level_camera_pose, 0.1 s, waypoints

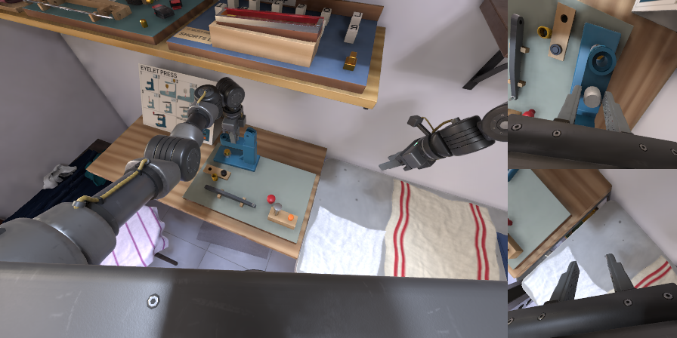R 442 545 380, -23 93 29, 78 0 62, 44. L -75 617 557, 0 100 1, 26 -1 97, 34. Base. Head 2 57. Camera 1600, 0 84 54, 100 0 0
R610636345477593529578500562044 L481654389500600501526499597034 B500500500 E500500

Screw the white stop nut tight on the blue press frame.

R610636345476593529578500562043 L481654389500600501452499588034 B500500501 E501500
